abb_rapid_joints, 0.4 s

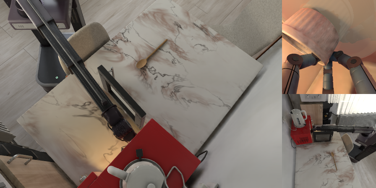R joints -35 259 258 15 -44 -125, 955 684 865, 48 56 -67, -84 51 -18, 1, tips 0 -15 145, 5 2 146, -5 0 146. Torso joints 551. Camera 1022 580 1957, -35 6 -93, 5 100 4
MoveAbsJ [-34.8,258.5,258.5,15.3,-44.3,-124.8], vmax, fine, tool0;
g_MoveTo 0.8;
Set_thumb [0.0,-14.7,145.4];
Set_index [5.3,2.2,146.2];
Set_middle [-4.7,-0.1,146.2];
Set_torso [550.8];

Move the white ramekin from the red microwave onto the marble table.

MoveAbsJ [-34.5,250.7,250.7,17.7,-40.7,-126.8], vmax, fine, tool0;
g_MoveTo 23.7;
Set_thumb [0.0,5.3,133.8];
Set_index [-22.7,-12.8,122.2];
Set_middle [24.4,-14.2,121.2];
Set_torso [552.4];
